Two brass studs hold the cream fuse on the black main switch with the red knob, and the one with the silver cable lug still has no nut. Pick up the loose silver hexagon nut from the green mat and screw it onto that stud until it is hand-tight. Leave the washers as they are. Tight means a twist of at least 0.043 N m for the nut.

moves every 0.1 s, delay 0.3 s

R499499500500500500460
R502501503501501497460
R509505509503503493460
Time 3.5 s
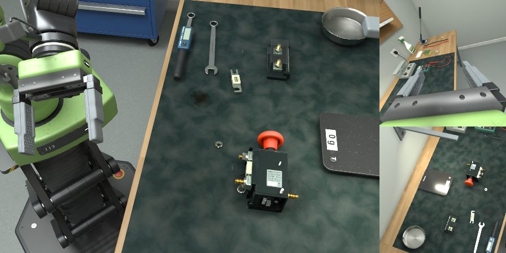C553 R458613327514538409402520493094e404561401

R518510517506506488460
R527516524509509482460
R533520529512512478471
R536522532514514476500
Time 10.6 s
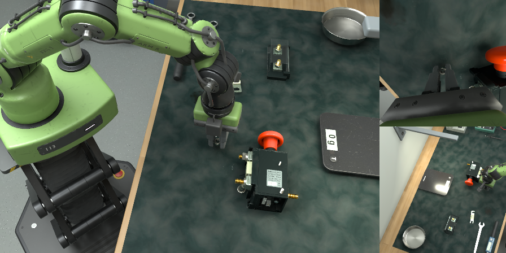C553 R520687379509600499595492469016e464592379

R496490489503520484500
R496491488504519484500
R496491488505519484500
R497492488506518484500
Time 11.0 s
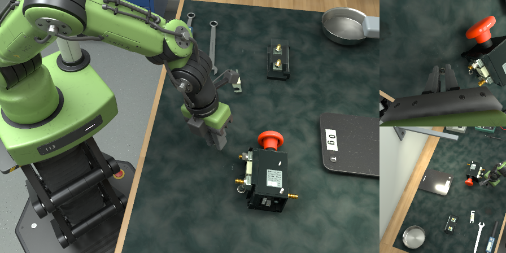C553 R519682374529596496576474440016e454585374

R497494488507516483500
R497494488507515483500
R497494488508515483500
R497495488509514482500
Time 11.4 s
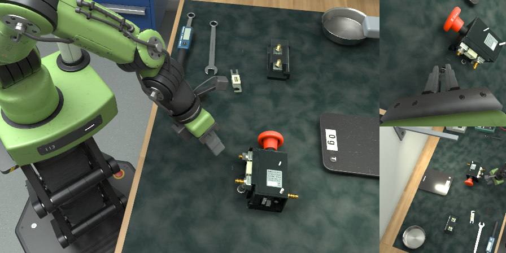C553 R518679369549587493549465420016e446581370

R497496488510514482500
R498497488510513482500
R499497488511512482500
R499498488512511482500
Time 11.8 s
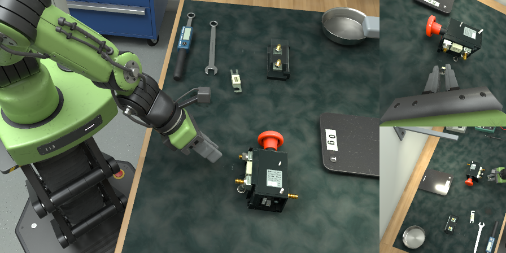C553 R517677365566575490524467409016e440581364

R499498489513510482500
R499498489514510481500
R500499489515509481500
R501500490516508482500
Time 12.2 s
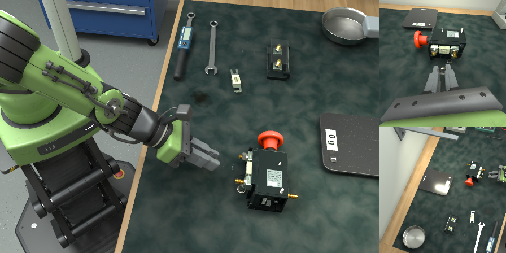C553 R517677359583555488497483402016e437589352

R502499490517508482500
R503500491518507481500
R503500493519506481500
R504500494518504484500
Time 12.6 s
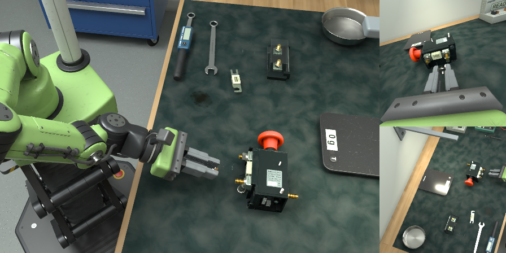C553 R518677355592538486483505402016e428611333

R504501497515503487500
R503502499511502490500
R502501500507501493500
R501499501503500497500
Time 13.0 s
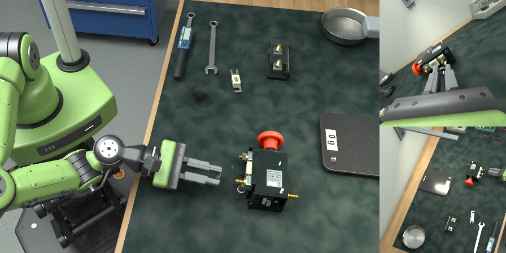C553 R519678351597517485479540411016e416645324

R500499501
hold
hold
hold
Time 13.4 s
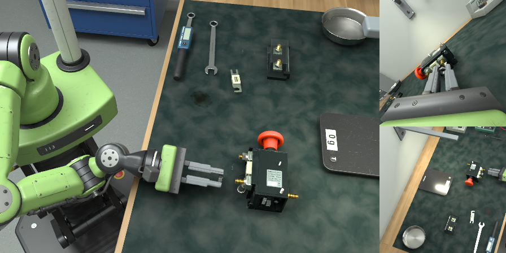C553 R520679351598510485482550415016e415657325

hold
R500499501
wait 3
R501499500485499501500
R503499499468497502500
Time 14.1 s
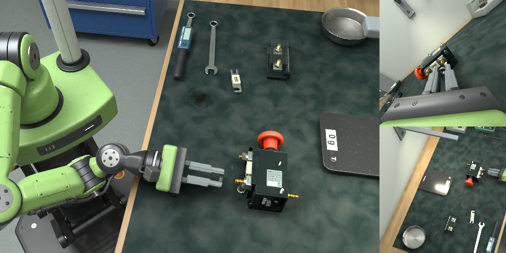C553 R521679351598511485482549415016e415656325

R505498499457497502500
R505499499453497502500
R504499500454498503500
R503499500459499503500
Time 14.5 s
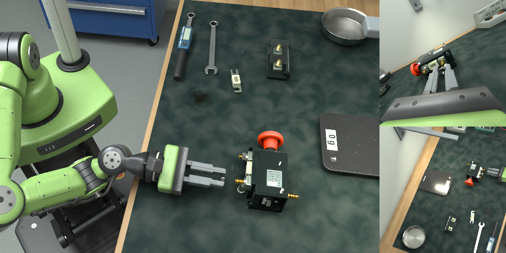C553 R522679350599507485483521404016e415658325

R503498500471500502500
R503498500483500501500
R502499500492500501500
R502499500
